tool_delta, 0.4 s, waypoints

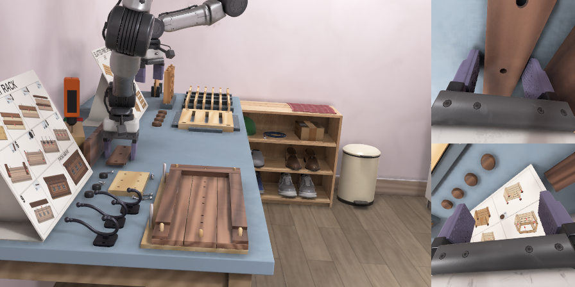R -218 283 1949, 0 100 0, -50 0 -87, 94. L -247 448 1532, 0 100 0, -100 0 1, 63. Base. Camera 462, 2 25 97, 100 -6 0

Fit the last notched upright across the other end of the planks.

L500500500500500500476 B500500500
